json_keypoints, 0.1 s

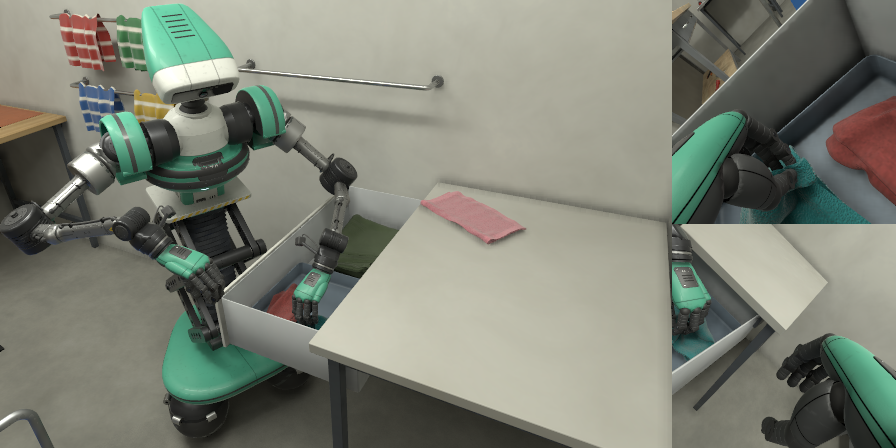R 526 -195 281, 13 11 -99, 75 64 17, 43, tips 15 18 125, 21 76 126, 4 75 125, -13 76 122, -27 78 109. L 518 55 77, 3 -8 -100, -33 94 -9, 0, tips 17 -43 122, 21 -59 126, 3 -58 125, -13 -53 122, -27 -54 110. Base. Camera 1454 -457 976, -72 48 -50, 57 82 -4
{"right": {"points": [510.0, -208.5, 399.6, 502.1, -214.8, 276.0, 549.1, -174.9, 286.8], "thumb": [15.2, 17.9, 124.5], "index": [20.9, 75.5, 125.6], "middle": [3.8, 75.5, 125.4], "ring": [-12.8, 75.9, 121.8], "little": [-27.5, 77.9, 109.3]}, "left": {"points": [514.9, 65.1, 196.7, 514.9, 64.8, 76.2, 521.5, 45.7, 78.0], "thumb": [16.5, -43.3, 122.2], "index": [21.2, -59.2, 125.8], "middle": [3.4, -57.8, 125.3], "ring": [-12.7, -52.6, 121.6], "little": [-27.3, -54.4, 109.5]}, "base": [0.0, 0.0, 0.000]}

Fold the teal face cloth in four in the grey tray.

{"right": {"points": [510.0, -208.4, 399.6, 502.0, -214.8, 276.0, 549.1, -174.7, 286.8], "thumb": [14.9, 17.7, 124.3], "index": [20.9, 75.4, 125.7], "middle": [3.8, 75.5, 125.3], "ring": [-12.7, 75.6, 121.8], "little": [-28.0, 77.4, 109.3]}, "left": {"points": [519.9, 59.7, 196.1, 521.0, 57.2, 75.7, 528.2, 38.7, 77.8], "thumb": [18.5, -64.5, 112.1], "index": [20.2, -42.2, 118.8], "middle": [4.1, -50.3, 121.9], "ring": [-12.7, -51.6, 121.6], "little": [-27.4, -54.2, 109.5]}, "base": [0.0, -0.2, 0.000]}
